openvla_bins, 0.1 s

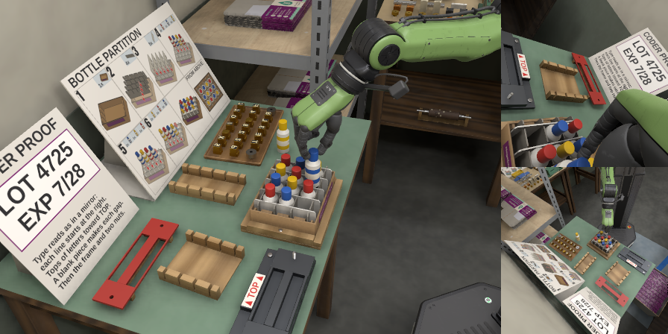R 116 -29 906, -1 70 72, -93 27 -27, 7, tips 15 31 124, 16 59 125, 6 45 62, -10 43 55. Base. Camera 688, -5 -78 -62

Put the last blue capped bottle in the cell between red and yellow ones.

128 134 132 128 128 128 0 128 128 128 128 128 128 128 128 128 128 128 128 128 128 128
